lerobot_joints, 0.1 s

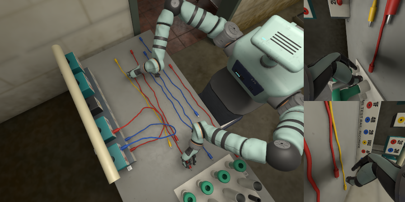R joints 120 78 -122 110 61 -80 79, 608 -399 58, 8 -71 -69, 99 12 0, 12, tips 13 22 104, 13 57 105, 6 37 62. L joints 132 43 -128 106 91 -95 106, 595 213 59, 2 72 -69, -100 3 0, 12, tips 12 -22 105, 13 -56 105, 5 -37 62. Torso joints 131. Base. Camera 731 97 912, -15 -30 -94, -87 50 -2
{"right_j1.pos": 119.7, "right_j2.pos": 77.9, "right_j3.pos": -121.6, "right_j4.pos": 109.9, "right_j5.pos": 61.2, "right_j6.pos": -79.9, "right_j7.pos": 78.6, "right_grip.pos": 14, "right_thumb_x.pos": 12.6, "right_thumb_y.pos": 22.4, "right_thumb_z.pos": 104.5, "right_index_x.pos": 13.0, "right_index_y.pos": 56.5, "right_index_z.pos": 105.2, "right_middle_x.pos": 5.6, "right_middle_y.pos": 36.5, "right_middle_z.pos": 62.2, "left_j1.pos": 132.0, "left_j2.pos": 43.1, "left_j3.pos": -127.5, "left_j4.pos": 105.7, "left_j5.pos": 91.2, "left_j6.pos": -94.6, "left_j7.pos": 105.5, "left_grip.pos": 14, "left_thumb_x.pos": 12.4, "left_thumb_y.pos": -22.4, "left_thumb_z.pos": 104.7, "left_index_x.pos": 12.7, "left_index_y.pos": -56.5, "left_index_z.pos": 105.1, "left_middle_x.pos": 5.5, "left_middle_y.pos": -36.7, "left_middle_z.pos": 62.0, "t1.pos": 130.7, "forward.pos": 0.0, "left.pos": 0.0, "turn_left.pos": 0.0}

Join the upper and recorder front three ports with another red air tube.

{"right_j1.pos": 118.7, "right_j2.pos": 77.6, "right_j3.pos": -121.7, "right_j4.pos": 109.9, "right_j5.pos": 60.2, "right_j6.pos": -79.5, "right_j7.pos": 79.4, "right_grip.pos": 14, "right_thumb_x.pos": 12.6, "right_thumb_y.pos": 22.5, "right_thumb_z.pos": 104.1, "right_index_x.pos": 13.0, "right_index_y.pos": 56.5, "right_index_z.pos": 105.2, "right_middle_x.pos": 5.6, "right_middle_y.pos": 36.6, "right_middle_z.pos": 62.4, "left_j1.pos": 129.3, "left_j2.pos": 44.0, "left_j3.pos": -125.3, "left_j4.pos": 105.8, "left_j5.pos": 89.9, "left_j6.pos": -96.8, "left_j7.pos": 106.5, "left_grip.pos": 14, "left_thumb_x.pos": 12.4, "left_thumb_y.pos": -22.2, "left_thumb_z.pos": 104.7, "left_index_x.pos": 12.4, "left_index_y.pos": -56.7, "left_index_z.pos": 105.6, "left_middle_x.pos": 5.4, "left_middle_y.pos": -36.7, "left_middle_z.pos": 62.2, "t1.pos": 130.1, "forward.pos": -0.2, "left.pos": 0.1, "turn_left.pos": 0.0}
